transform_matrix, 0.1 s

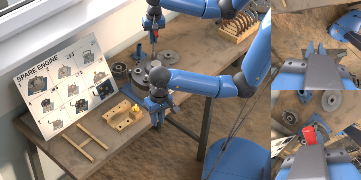R 563 -105 203, -1 1 -100, -89 -46 0, 10. L 441 355 187, 0 0 -100, -74 -67 0, 19. Base. Camera 244 1430 1402, 18 -70 -70, -97 -25 0
right matrix: 0.457 -0.889 -0.008 0.563 -0.889 -0.457 0.009 -0.105 -0.011 0.003 -1.000 0.203; gripper: 0.010
left matrix: 0.674 -0.739 -0.002 0.441 -0.739 -0.674 0.002 0.355 -0.003 0.000 -1.000 0.187; gripper: 0.019
base: 0.000 0.000 0.000

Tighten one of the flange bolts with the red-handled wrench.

right matrix: 0.014 -1.000 -0.004 0.562 -1.000 -0.014 0.001 -0.106 -0.001 0.004 -1.000 0.202; gripper: 0.000
left matrix: 0.674 -0.739 -0.002 0.441 -0.739 -0.674 0.002 0.355 -0.002 0.000 -1.000 0.187
